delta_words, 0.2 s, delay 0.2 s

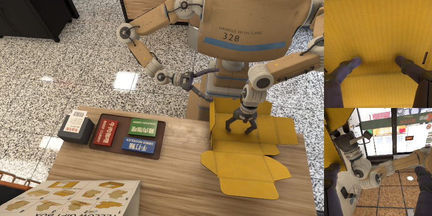R 168 723 534, 95 -11 -30, 28 -17 94, 126, tips 0 -75 146, 0 74 147. L 277 863 370, -5 98 -20, 98 1 -19, 58, tips 0 38 146, 0 -37 147. Base. Camera 882, -7 86 50, 100 8 0

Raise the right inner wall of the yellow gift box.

R left 29 down 35 near 23 ccw 3 tipleft 11t500494496i500506497 L right 1 down 10 away 2 tipaway 1 tipleft 1 open 4t500503501i500501501 B500500500
